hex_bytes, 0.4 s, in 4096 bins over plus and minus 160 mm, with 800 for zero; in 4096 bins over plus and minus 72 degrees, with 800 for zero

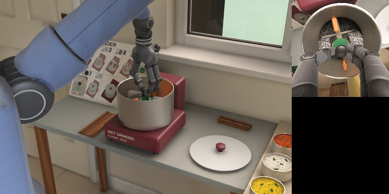R -16 656 1352, 0 100 -1, 69 -1 -72, 28, tips 0 -26 176, 15 25 178, -15 26 178. Base. Camera 867, -1 46 89, 100 2 0

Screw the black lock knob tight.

80E80B7FF7F9800C9AE968007F380180080E80780080D80C800800800
